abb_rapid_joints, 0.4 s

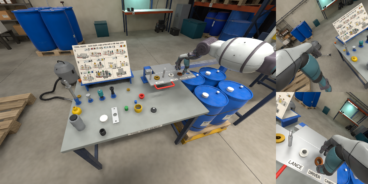R joints 108 68 -85 84 77 -50 19, 830 -528 201, -1 2 -100, 100 3 -1, 49, tips 21 22 153, 34 92 154, 9 91 154. L joints 60 78 -3 109 76 -86 20, 636 544 433, 1 0 -100, -100 -1 -1, 119, tips 21 14 152, 30 -130 154, 6 -130 154. Torso joints 429. Base. Head -14 44. Camera 219 -20 646, 70 -18 -69, -24 -97 0
T_ROB_R: MoveAbsJ [108.4,68.1,-84.9,84.2,76.6,-50.3,18.7], vmax, fine, tool0;
T_ROB_R: g_MoveTo 49.3;
T_ROB_R: Set_thumb [21.1,21.9,152.8];
T_ROB_R: Set_index [33.9,91.8,154.1];
T_ROB_R: Set_middle [9.0,91.5,153.8];
T_ROB_L: MoveAbsJ [60.1,78.5,-3.0,109.4,76.3,-86.2,20.0], vmax, fine, tool0;
T_ROB_L: g_MoveTo 119.0;
T_ROB_L: Set_thumb [21.4,13.5,151.9];
T_ROB_L: Set_index [29.9,-129.6,153.6];
T_ROB_L: Set_middle [5.8,-130.1,154.5];
Set_torso [429.0];
Set_base [0.0,0.0,0.0];
Set_head [-14.1,43.9];

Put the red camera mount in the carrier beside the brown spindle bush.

T_ROB_R: MoveAbsJ [113.1,66.6,-84.3,90.5,72.9,-57.8,26.4], vmax, fine, tool0;
T_ROB_R: g_MoveTo 72.9;
T_ROB_R: Set_thumb [21.1,10.9,152.8];
T_ROB_R: Set_index [33.9,104.7,154.1];
T_ROB_R: Set_middle [9.0,104.7,153.8];
T_ROB_L: MoveAbsJ [60.1,78.4,-3.1,109.3,76.2,-86.2,20.0], vmax, fine, tool0;
